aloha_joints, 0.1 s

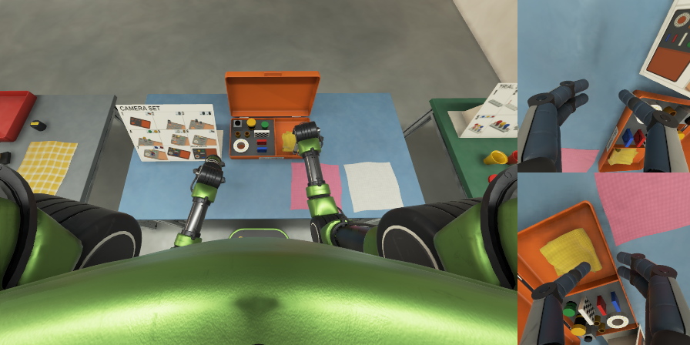R joints -7 2 95 -17 -60 -154, 544 -189 123, 0 0 -100, -96 27 0, 38, tips 0 -28 146, 12 27 147, -12 27 147. L joints -13 -22 113 -22 -48 -147, 416 179 112, 14 -1 -99, 97 19 14, 43, tips 0 31 146, 12 -29 147, -12 -30 147. Torso joints 823. Base. Head 0 69. Camera 89 0 953, 36 0 -93, 0 -100 0
[-0.229, -0.379, 1.974, -0.391, -0.834, -2.561, 0.34, 0.000, 0.031, 0.146, 0.012, -0.029, 0.147, -0.012, -0.030, 0.147, -0.128, 0.040, 1.653, -0.289, -1.051, -2.683, 0.30, 0.000, -0.028, 0.146, 0.012, 0.027, 0.147, -0.012, 0.027, 0.147, 0.823, 0.000, 0.000, 0.000, 0.000, 1.199]

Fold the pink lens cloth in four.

[-0.241, -0.377, 1.974, -0.403, -0.841, -2.547, 0.34, 0.000, 0.031, 0.146, 0.012, -0.030, 0.147, -0.012, -0.029, 0.147, -0.120, 0.040, 1.652, -0.282, -1.048, -2.690, 0.29, 0.000, -0.028, 0.146, 0.012, 0.027, 0.147, -0.012, 0.027, 0.147, 0.823, 0.000, -0.011, 0.000, 0.000, 1.197]
